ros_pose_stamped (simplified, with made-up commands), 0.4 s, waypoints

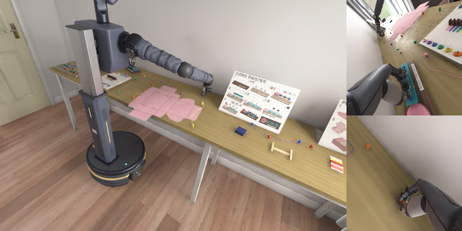R 515 -564 15, 0 0 -100, 97 26 0, 5, tips 15 36 124, 24 53 126, 6 57 125, -10 42 59, -22 40 54. L 555 270 58, 0 1 -100, 17 99 1, 19, tips 16 -29 124, 24 -63 124, 6 -63 124, -10 -43 56, -22 -42 51. Base. Camera -760 -956 723, 72 37 -59, 51 -86 8
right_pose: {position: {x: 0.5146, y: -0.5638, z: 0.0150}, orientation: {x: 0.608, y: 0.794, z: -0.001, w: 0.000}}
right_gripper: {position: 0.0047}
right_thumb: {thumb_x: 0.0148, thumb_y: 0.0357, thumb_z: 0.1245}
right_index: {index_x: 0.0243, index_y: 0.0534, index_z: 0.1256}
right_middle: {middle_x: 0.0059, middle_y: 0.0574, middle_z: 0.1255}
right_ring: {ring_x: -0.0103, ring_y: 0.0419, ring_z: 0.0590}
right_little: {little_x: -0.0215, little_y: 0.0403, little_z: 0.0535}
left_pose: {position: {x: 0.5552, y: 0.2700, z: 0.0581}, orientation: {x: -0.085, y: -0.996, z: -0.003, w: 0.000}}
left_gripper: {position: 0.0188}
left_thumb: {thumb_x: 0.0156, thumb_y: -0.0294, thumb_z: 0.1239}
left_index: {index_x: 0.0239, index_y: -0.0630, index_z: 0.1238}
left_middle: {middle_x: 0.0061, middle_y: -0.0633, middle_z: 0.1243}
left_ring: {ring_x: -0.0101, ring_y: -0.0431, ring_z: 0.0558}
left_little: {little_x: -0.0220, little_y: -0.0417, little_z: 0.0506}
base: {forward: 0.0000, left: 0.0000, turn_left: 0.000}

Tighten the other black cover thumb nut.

right_pose: {position: {x: 0.5149, y: -0.5640, z: 0.0147}, orientation: {x: 0.608, y: 0.794, z: -0.002, w: 0.000}}
right_gripper: {position: 0.0000}
right_thumb: {thumb_x: 0.0158, thumb_y: 0.0429, thumb_z: 0.1225}
right_index: {index_x: 0.0231, index_y: 0.0505, index_z: 0.1245}
right_middle: {middle_x: 0.0057, middle_y: 0.0534, middle_z: 0.1235}
right_ring: {ring_x: -0.0096, ring_y: 0.0413, ring_z: 0.0597}
right_little: {little_x: -0.0211, little_y: 0.0402, little_z: 0.0534}
left_pose: {position: {x: 0.5551, y: 0.2713, z: 0.0630}, orientation: {x: 0.118, y: -0.993, z: -0.003, w: 0.001}}
left_gripper: {position: 0.0253}
left_thumb: {thumb_x: 0.0155, thumb_y: -0.0276, thumb_z: 0.1238}
left_index: {index_x: 0.0239, index_y: -0.0667, index_z: 0.1244}
left_middle: {middle_x: 0.0066, middle_y: -0.0669, middle_z: 0.1243}
left_ring: {ring_x: -0.0104, ring_y: -0.0425, ring_z: 0.0561}
left_little: {little_x: -0.0213, little_y: -0.0417, little_z: 0.0514}
